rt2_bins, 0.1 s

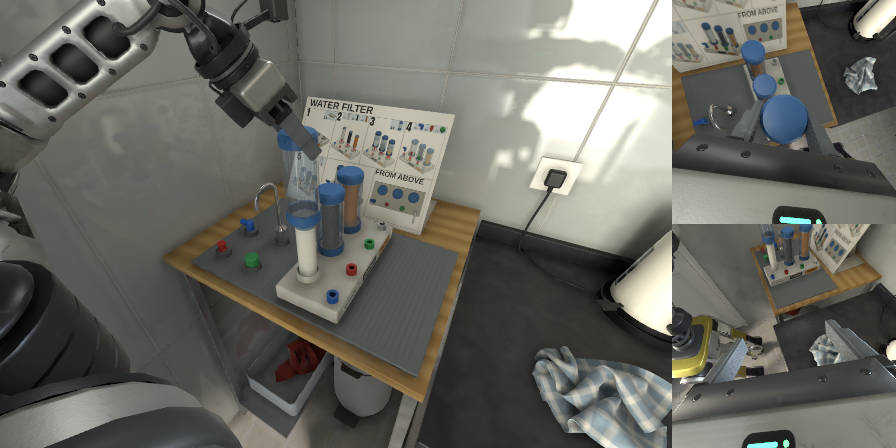R 387 -192 1177, 5 80 -59, 100 0 7, 110. L 383 361 1166, 56 -18 -81, -30 -95 0, 56. Base. Head 41 35. Camera 107 57 1310, 62 53 -58, 65 -76 0

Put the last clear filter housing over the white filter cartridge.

0 128 128 128 128 128 128 0 128 128 120 128 128 128 149 128 128 128 128 128
